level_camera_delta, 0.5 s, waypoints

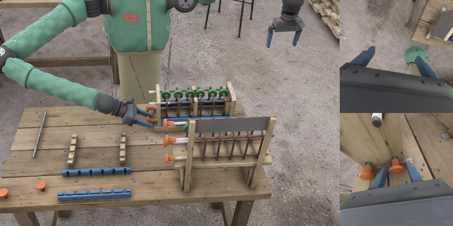R -76 1100 1146, 86 51 6, 7 0 -100, 54. L 505 824 1357, 0 100 0, -99 0 -13, 110. Base. Camera 1154, 1 68 74, 100 -2 0

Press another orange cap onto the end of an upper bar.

R465478497500500499500 L500500500 B500500500
